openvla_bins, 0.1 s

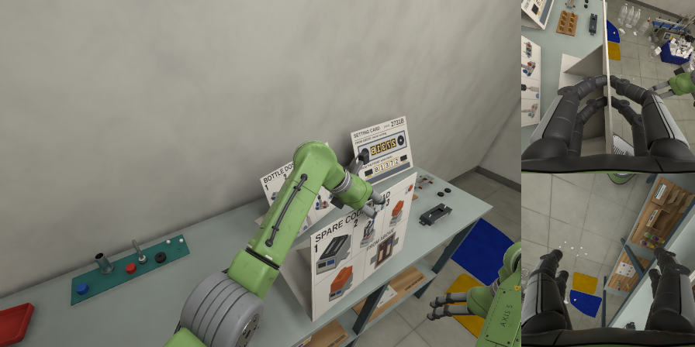R 487 367 573, 0 81 59, -78 -37 51, 126, tips 18 -74 147, 18 74 147, -18 74 147, -18 -74 147. L 279 84 629, 70 42 58, 49 31 -82, 0, tips 18 6 145, 18 -6 145, -18 -6 145, -18 6 146. Base. Head 4 36. Camera 1687, -1 -81 -59

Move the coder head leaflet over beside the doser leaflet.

127 128 127 128 128 128 255 128 128 128 128 128 128 128 128 128 128 128 128 127 128 127 128 128 128 0 128 128 128 128 128 128 128 128 128 128 128 128 128 128 128 128 128
